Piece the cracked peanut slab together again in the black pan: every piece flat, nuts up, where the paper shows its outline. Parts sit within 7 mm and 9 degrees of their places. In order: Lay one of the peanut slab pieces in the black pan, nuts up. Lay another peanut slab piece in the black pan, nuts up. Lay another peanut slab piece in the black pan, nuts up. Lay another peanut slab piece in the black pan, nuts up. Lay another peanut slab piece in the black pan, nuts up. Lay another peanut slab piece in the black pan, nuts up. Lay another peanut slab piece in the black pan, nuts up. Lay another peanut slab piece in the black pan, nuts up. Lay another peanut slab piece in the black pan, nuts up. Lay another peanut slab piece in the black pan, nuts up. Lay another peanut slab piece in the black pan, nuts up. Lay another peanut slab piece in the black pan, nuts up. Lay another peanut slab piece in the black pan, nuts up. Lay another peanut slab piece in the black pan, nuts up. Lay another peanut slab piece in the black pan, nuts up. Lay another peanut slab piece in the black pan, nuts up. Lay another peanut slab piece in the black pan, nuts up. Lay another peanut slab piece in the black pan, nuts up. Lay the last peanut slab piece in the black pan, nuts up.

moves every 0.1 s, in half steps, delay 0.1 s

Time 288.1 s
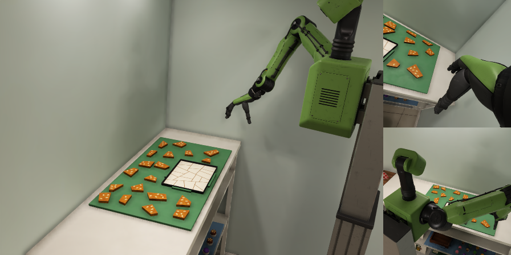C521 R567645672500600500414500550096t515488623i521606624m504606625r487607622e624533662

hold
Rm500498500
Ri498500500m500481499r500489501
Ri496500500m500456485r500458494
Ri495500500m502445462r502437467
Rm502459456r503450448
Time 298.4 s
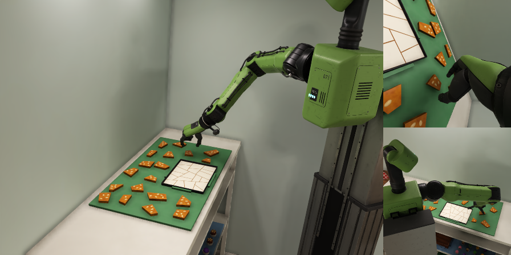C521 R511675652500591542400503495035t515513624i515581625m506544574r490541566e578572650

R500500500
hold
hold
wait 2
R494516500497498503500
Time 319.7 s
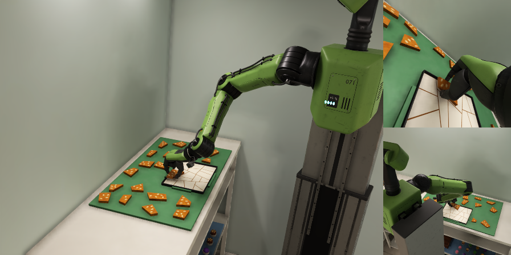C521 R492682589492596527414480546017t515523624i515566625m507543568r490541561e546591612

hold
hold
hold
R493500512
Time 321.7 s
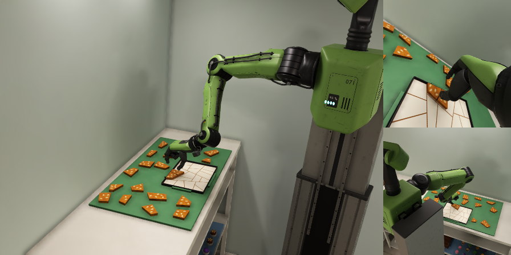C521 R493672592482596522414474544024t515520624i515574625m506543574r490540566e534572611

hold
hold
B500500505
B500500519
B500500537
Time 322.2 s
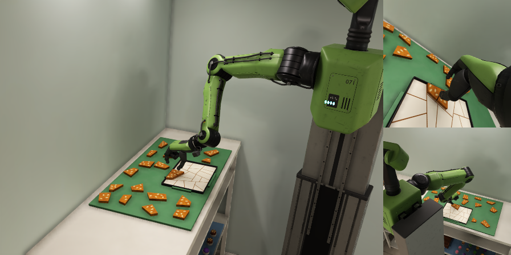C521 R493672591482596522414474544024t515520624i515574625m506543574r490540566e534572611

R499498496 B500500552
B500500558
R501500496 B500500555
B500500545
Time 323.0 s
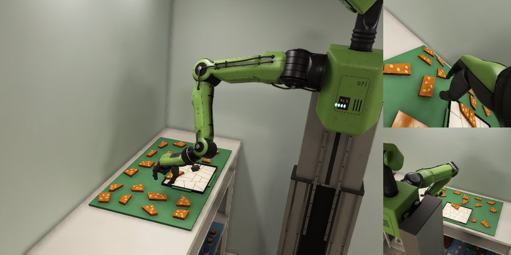C521 R484672557478596518406474523024t515520624i515574625m506543574r490540566e520572586

hold
hold
R516502471502502498500t500497500i500503500
R533504442502504496500t500491500i500508500
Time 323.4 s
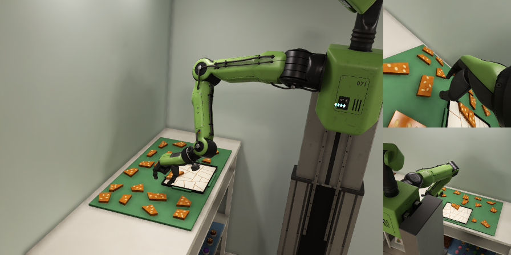C521 R485672558478596518406474523024t515520624i515574625m506543574r490540566e522575588

R540504428502506494500
R540502426503506490500
R539504420505508488500
R539504416505510484500
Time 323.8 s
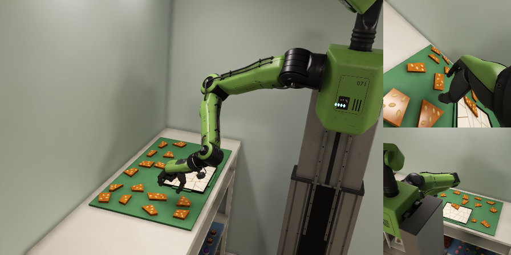C521 R494673542485597521406479527036t515511624i515582625m506543574r490540566e533596587

R541506413505510480500
R539506418505508478500
R525504448503506486500
R509502481
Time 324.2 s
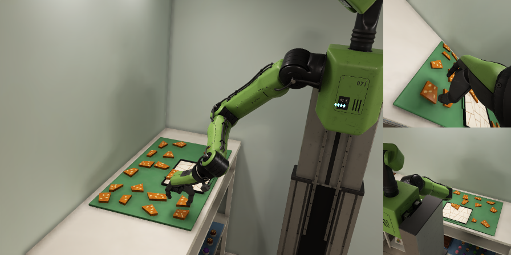C521 R502674524501597525406492533037t515511624i515582625m506543574r490540566e541614575

R502500500500500500500
hold
hold
hold
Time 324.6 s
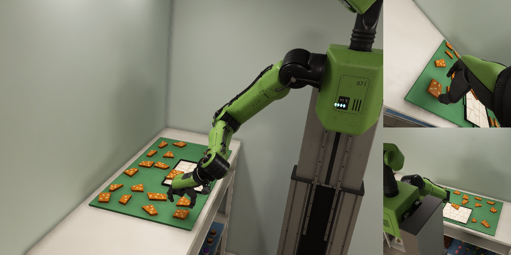C521 R503674524502597526406493534037t515511624i515582625m506543574r490540566e541615575

hold
hold
hold
R500526500496500498500
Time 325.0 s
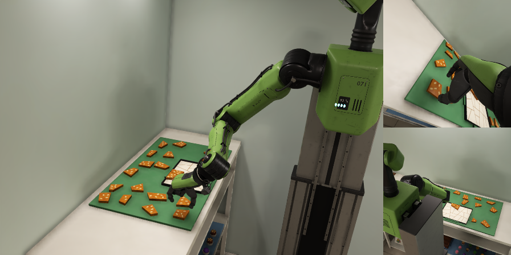C521 R503674524502597526406493534037t515511624i515582625m506543574r490540566e541614575

R500552500492500494500t500501500
R500552502492502494500t500506500i500495500m500500499r500500499
R500536502494502496500t500503500i500498500m500501500r500500501
R502518500t500505500i500496500m500500499r500500499
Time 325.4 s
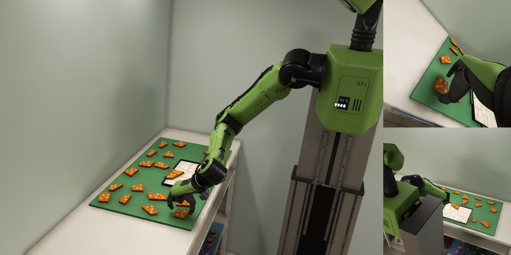C521 R503683524505598521406498535033t515514624i515580625m506543574r490540565e544617575

Rt500499500i500501500m500500501r500500501
hold
Rt501502501i500496500
Rt501504501
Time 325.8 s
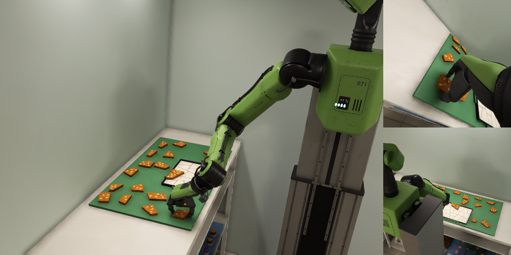C521 R503684524506598520406499535030t514516624i515579625m506543574r490540566e545617574

Ri500495500
Rt501505500i500495500
Rt501505500i500499500
Ri500496499m500500499r500500499
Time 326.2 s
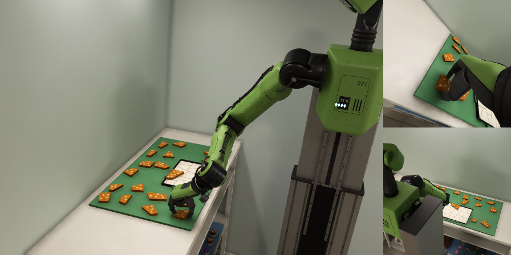C521 R504684523506598520406499535026t514519625i515575626m506543574r490540566e545617574

R494498506t502505499i500495499m500500497r500500497
R494480506504498504500t502506499i500494499
R496460504506498506500m500500497r500500497
R498450502506498506500i501496500m500500497r500500497
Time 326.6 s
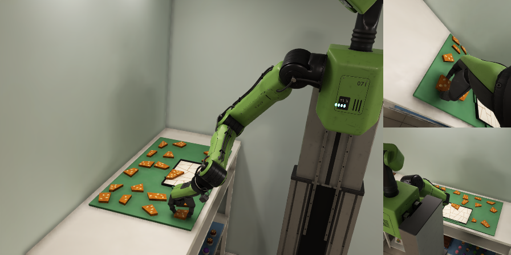C521 R503681524505598521406497534024t515520624i515573625m507543572r490540564e543616575

R500454500508500506500m500500497
R500470500r500501498
Rt500504499i500495499
R500498500
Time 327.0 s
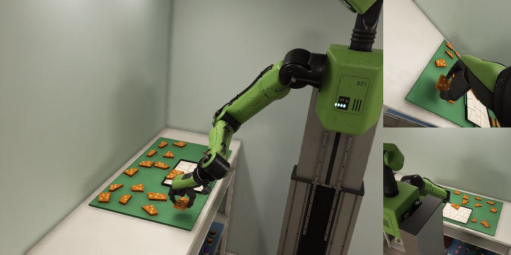C521 R503674524502597525406493534024t515520624i515574626m507544569r490541561e541614575

hold
B500500499
B500500489
B500500472
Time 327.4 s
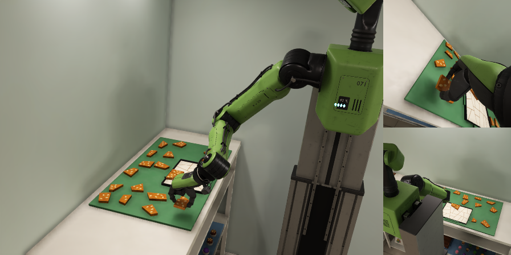C521 R503674524502597525406493534024t515519624i515573625m507543568r490541560e541614576

R500500502 B500500455
R500502504 B500500447
B500500449
B500500459
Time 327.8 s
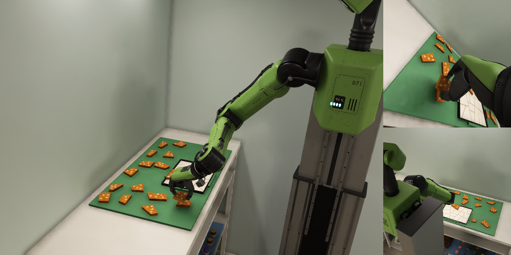C521 R502674542505597525412493546024t515519624i515573625m507543568r490541560e548614589

R502498498t499505500 B500500477
hold
R499498496
hold
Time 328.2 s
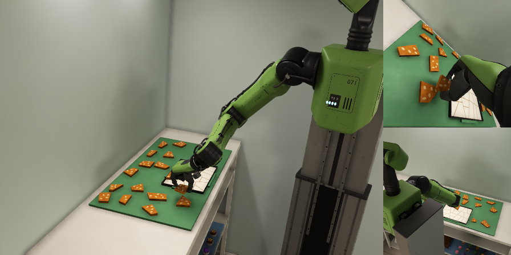C521 R503674550507597524415493552024t514519624i515573625m507543568r490541560e550614592

R500500500
hold
hold
R498500507501498502500
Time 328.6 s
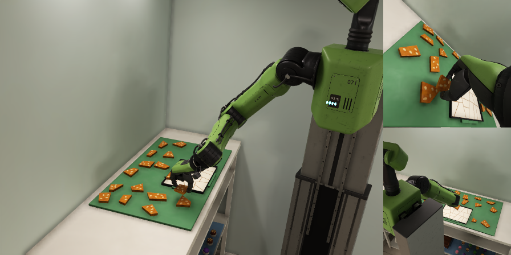C521 R503674549507597524415493551024t513520625i515573625m507543568r490541560e550614592

R485498539501490510500
R472496575501482518500
R466494593501478520500
R466494593500478516500
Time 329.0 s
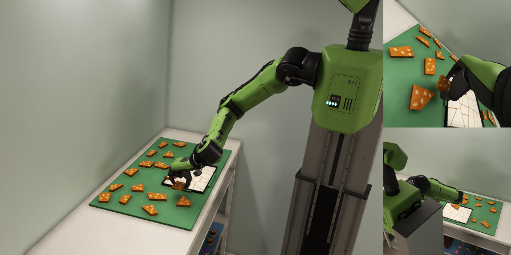C521 R498673560496597525411485543024t513520625i515573625m507543568r490541560e545599604

R464494586501478510500
R466494575503480505500
R480494544
hold
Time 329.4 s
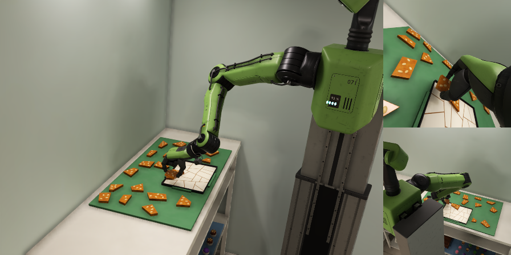C521 R490672578485596525407478529024t513520625i515573625m507543568r490541560e533576607

R500500502500500500500
hold
hold
hold
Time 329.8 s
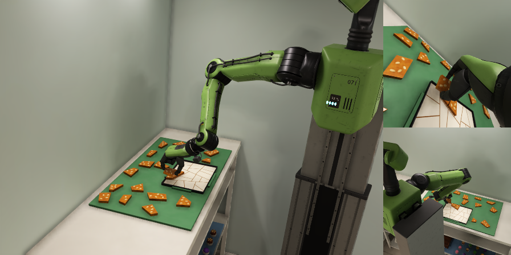C521 R490672579485596525407478529024t513520625i515573625m507543568r490541560e533576607

hold
hold
R502498500
hold
hold
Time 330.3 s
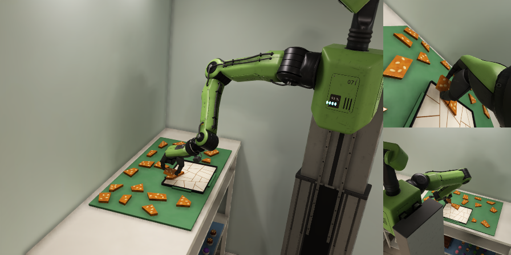C521 R490672579485596525407478529024t513520625i515573625m507543568r490541560e532576607

hold
R498516500503504497500
R498530500505508495500
R502536500502508493500
R502534500502504491500
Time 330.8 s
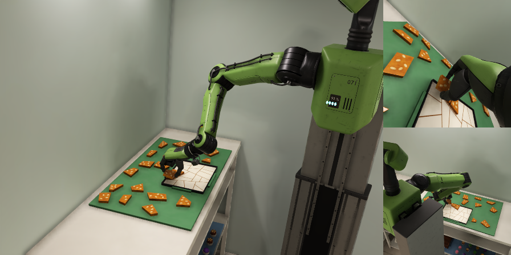C521 R490676579489596527407480532024t513520625i515573625m507543568r490541560e540586608

R501528498500500494500
R499522498498500494500
R499512498
hold
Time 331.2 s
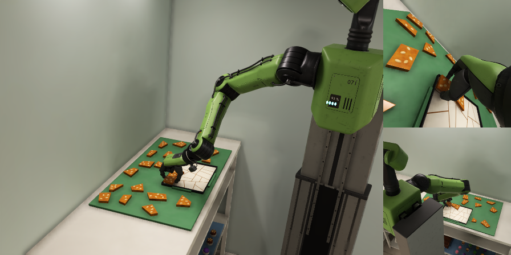C521 R491682578493596527407484533024t512520624i515573625m507543568r490541560e543592608

R497500503
R497500503
hold
hold
R495500505t502503500
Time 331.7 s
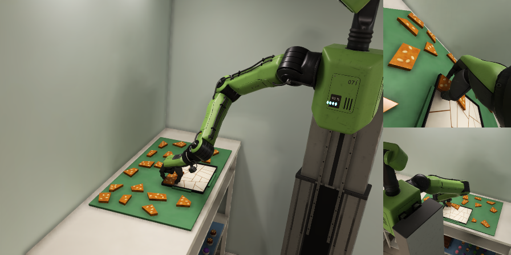C521 R491682578494596527407485533023t512521624i515574625m507543568r490541560e543592608

R493498506t502502500i501495500
R493498506500500502500t501501500i501498500
Rt500499500i500501500
R495498505t500498500i500502500
R495492505t500497500i500503500
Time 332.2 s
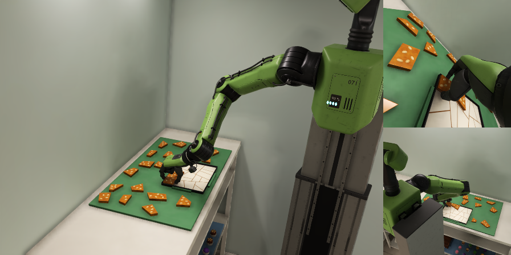C521 R491682578493596527407484533024t512521624i515576625m507543568r490541560e543592608

R498472507500498506500t500495500i500504500
R501452506499496511500t501495500i500503500m500500501r500500501
R507450504497494511500t502496500i500501500m500500503r500499503
R510460506494496508500t502498500m500500504r500499504
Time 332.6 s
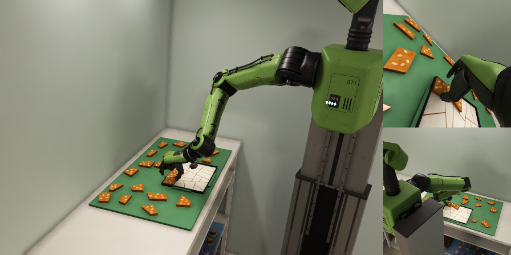C521 R490676579488596526407480531031t512516624i515580625m507543569r490541561e536580608

R507478504t502499500m500500504r500499504
R504494501498500501500
R502500501500500500500
Rm500500501r500500501
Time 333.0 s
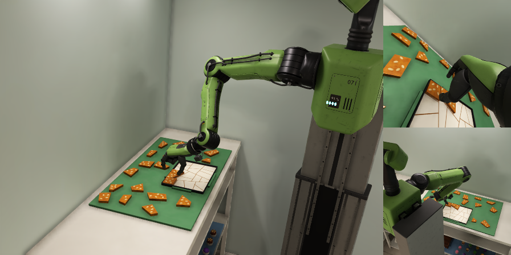C521 R492672580485596523407478530032t514514624i515579626m507543573r490540565e531573607

R500500500
hold
hold
hold
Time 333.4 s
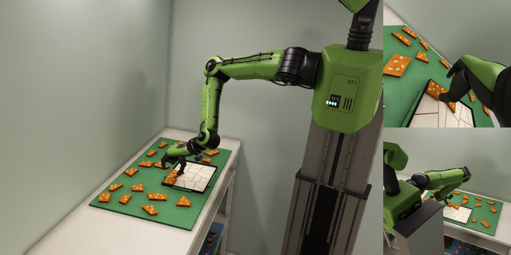C521 R492672580485596523407478530032t514514624i515579626m507543574r490540566e531573607

hold
B500500505
B500500518
B500500531
R499500496 B500500535
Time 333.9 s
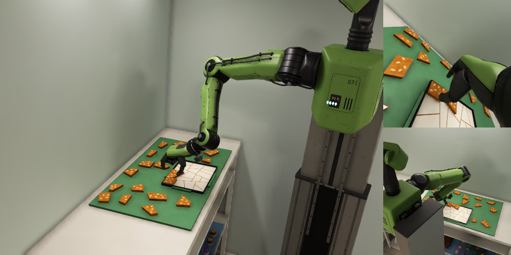C521 R490672575484596523406478527032t514514624i515579626m507543574r490540566e528573602

B500500524
hold
R503500506
hold
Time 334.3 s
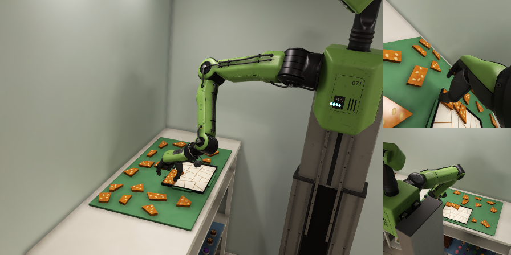C521 R488672566483596522405478521032t515514624i515579626m507543574r490540566e526574597

hold
hold
R489498482501510506500t500496500i500504500
R476496467504522510500t500490500i500510500
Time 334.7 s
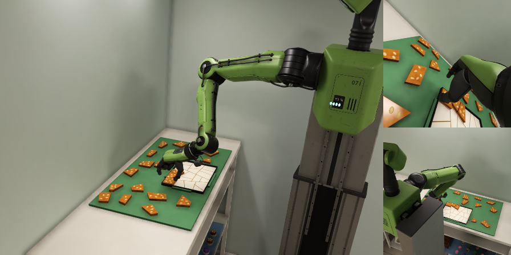C521 R488672567483596522405478522032t515514624i515579626m507543574r490540566e527577598

R475498459504528510500
R474496456505528505500
R474498452506530501500
R476500453506532497500
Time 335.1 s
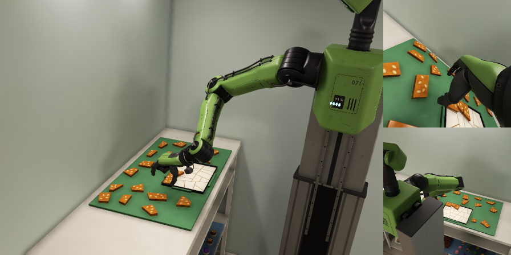C521 R483671558483594529413472541046t515505624i515589626m507543574r490540566e536598593

R476500453503532493500
R476500455502532489500
R479502457502532488500
R481502459502532486500
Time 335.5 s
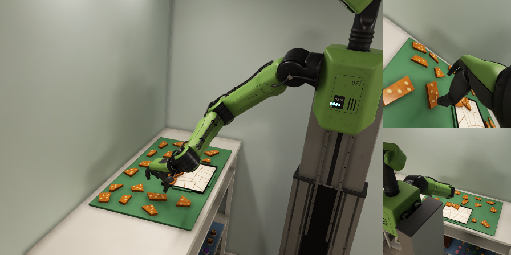C521 R479672549495594534422475558047t515505624i515589626m507543574r490540566e536610580

R483502460500530486500
R484504462499530484500
R486504464499530484500
R490504463497530484500
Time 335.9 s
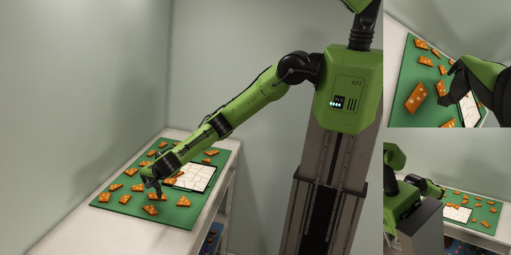C521 R475673539517593532438485577047t515505624i515589626m507543574r490540566e531616556

R492504465497530484500
R496504466497528482500
R502504465497528482500
R507502468497526484500
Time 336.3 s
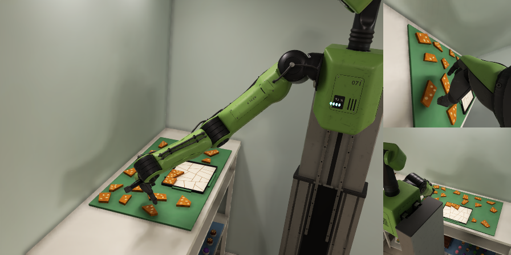C521 R475674531536590524455494589047t515505624i515589626m507543574r490540566e526613538

R507500481498516490500
R503500493
hold
hold
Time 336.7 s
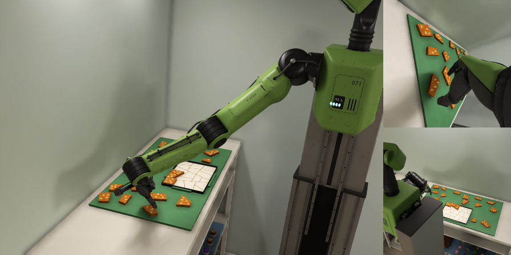C521 R476674527543588519464497593047t515505624i515589626m507543574r490540566e525610532

hold
hold
hold
hold
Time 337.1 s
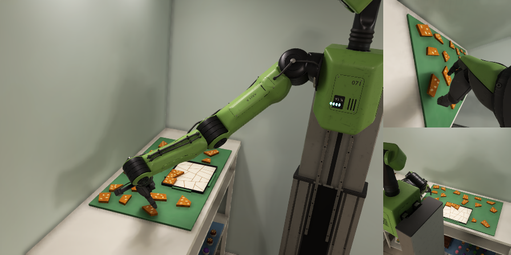C521 R476674528543588519464497593047t515505624i515589626m507543574r490540566e525610532

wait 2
R502526502499500504500
R502550502495500509500t500502500i500498500
R502548502495500509500t500507500i500496500m500500499r500500499
R502534500495500507500t500502500i500498500m499500500r500501500
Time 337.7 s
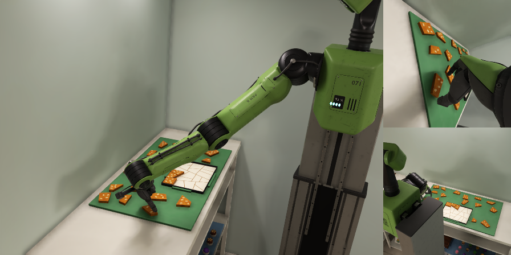C521 R476681528540590518464498593045t515506624i515588626m507543574r490540566e526612532

R500520500r500500501
R500506498m500500501r500500501
hold
Rt501504501i500496500
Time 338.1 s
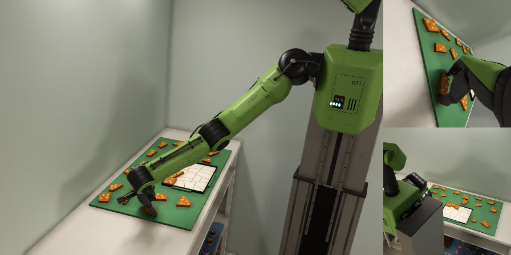C521 R476684528538591516464499593043t514508624i515587626m506543574r490540566e527612531

Rt501505501
Rt501505500i500496500
Rt501503500i500495500
Rt501503500i500495500
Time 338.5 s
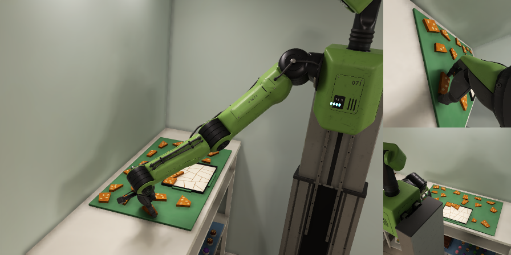C521 R476684528538591516464499593037t514511624i515581626m506543575r490540566e527612531

Rt501504500i500495500
Rt501502500i500498500r500500499
Rt501505500i500496500m500500497r500500497
R500496502
R500480502504500497500t501506500i501495500m500500497r500500497
R500462500505500495500i501495499m500500497r500500497
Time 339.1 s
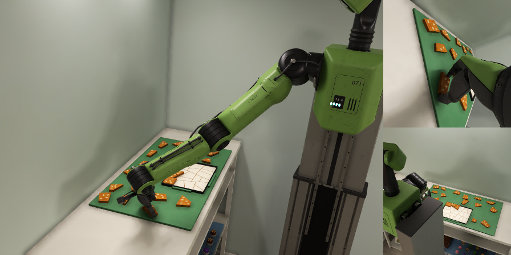C521 R476684528538591516464498593035t515511625i515579626m506543572r490540564e526612532

R500452498505500491500m500500497
R500454500504500487500m500500497r500501498
R500472500
R500490500501500496500
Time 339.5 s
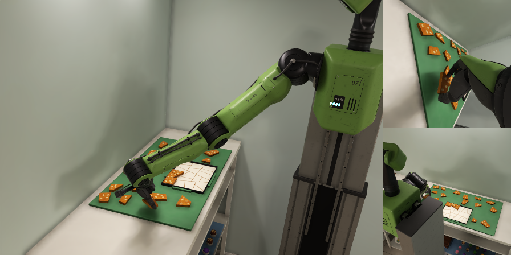C521 R476674528544588519464498593035t515512625i515579625m506543568r490541561e524610532

hold
hold
hold
B500500491
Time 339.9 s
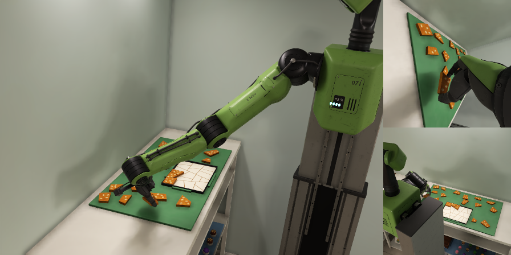C521 R476674528545587519464498593035t515512625i515579625m506543568r490541560e524610532

B500500474
R498500502 B500500456
R499502504 B500500443
R499500504 B500500437
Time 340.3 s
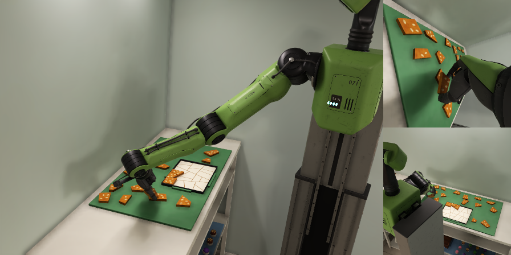C521 R476674542547587515472498596035t515512625i515579625m506543568r490541560e524610539

R501500502 B500500437
B500500444
B500500456
B500500472
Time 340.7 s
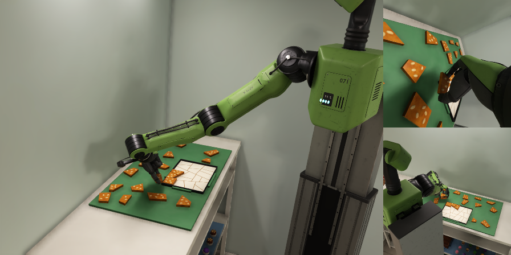C521 R479674573549587506491498600035t515512625i515579625m506543568r490541560e527610562

R500498496
hold
hold
R502500499
